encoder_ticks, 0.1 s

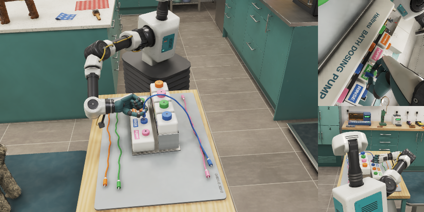R joints -41 114 61 38 91 -31, 556 -477 972, 89 44 -14, -45 89 0, 1, tips 16 34 106, 19 56 109, 7 45 63, -10 43 56, -22 41 51. Torso joints 186. Base. Camera 1457 -1069 1741, -67 49 -57, 61 79 -3
1584,3344,2746,2481,3088,1697,1,16,34,106,19,56,109,7,45,63,-10,43,56,-22,41,51,186,0,0,2048

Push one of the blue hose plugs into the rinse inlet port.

1590,3342,2747,2477,3087,1700,0,20,58,92,25,28,84,7,45,63,-11,42,56,-21,40,52,186,0,0,2048
